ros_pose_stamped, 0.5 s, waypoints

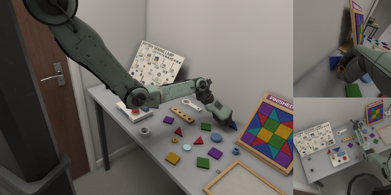R 629 -438 38, 35 -8 -93, -21 -98 0, 17, tips 19 36 148, 31 71 150, 8 74 150, -14 49 71. Base. Camera -281 -465 704, 74 39 -54, 47 -88 2
pose: {position: {x: 0.6287, y: -0.4379, z: 0.0379}, orientation: {x: 0.978, y: -0.106, z: 0.181, w: 0.019}}
gripper: {position: 0.0174}
thumb: {thumb_x: 0.0191, thumb_y: 0.0359, thumb_z: 0.1482}
index: {index_x: 0.0313, index_y: 0.0709, index_z: 0.1500}
middle: {middle_x: 0.0084, middle_y: 0.0739, middle_z: 0.1497}
ring: {ring_x: -0.0137, ring_y: 0.0492, ring_z: 0.0715}
base: {forward: 0.0000, left: 0.0000, turn_left: 0.000}

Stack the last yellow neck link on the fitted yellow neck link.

pose: {position: {x: 0.6166, y: -0.3526, z: 0.0875}, orientation: {x: 0.982, y: 0.039, z: 0.182, w: -0.006}}
gripper: {position: 0.0025}
thumb: {thumb_x: 0.0216, thumb_y: 0.0499, thumb_z: 0.1442}
index: {index_x: 0.0299, index_y: 0.0642, index_z: 0.1478}
middle: {middle_x: 0.0079, middle_y: 0.0663, middle_z: 0.1466}
ring: {ring_x: -0.0137, ring_y: 0.0512, ring_z: 0.0678}
